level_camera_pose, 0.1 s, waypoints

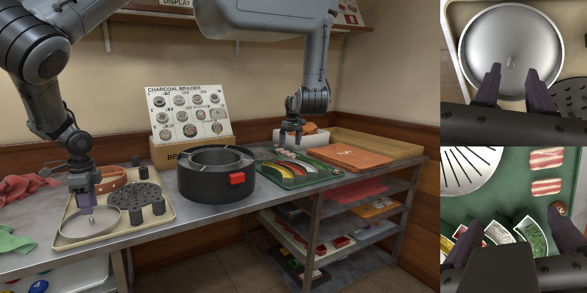R 355 346 1118, 0 100 0, 90 0 44, 94. L -407 381 610, 0 100 0, -22 0 98, 36. Base. Camera 448, 0 30 95, 100 1 0
R589586529500600500590500544094 L398595403500600500478500598036 B500500500

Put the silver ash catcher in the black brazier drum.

R589586530500600500590501543094 L398600403500600500478500598036
